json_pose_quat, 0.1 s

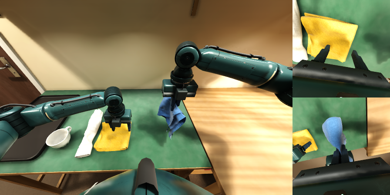R 406 -113 1013, -1 0 -100, 0 -100 0, 4. L 404 125 864, 0 1 -100, -1 -100 -1, 70. Base. Head 0 40. Camera 114 0 1311, 77 0 -64, 0 -100 0
{"right": {"position": [0.406, -0.113, 1.013], "rotation": [0.001, 1.000, -0.002, -0.004], "gripper": 0.004}, "left": {"position": [0.404, 0.125, 0.864], "rotation": [0.007, -1.000, 0.003, -0.001], "gripper": 0.070}, "base": [0.000, 0.000, 0.000], "head": [0.000, 0.697]}

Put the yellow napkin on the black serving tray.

{"right": {"gripper": 0.000}, "left": {"position": [0.405, 0.118, 0.847], "rotation": [0.013, -1.000, 0.007, -0.001]}}
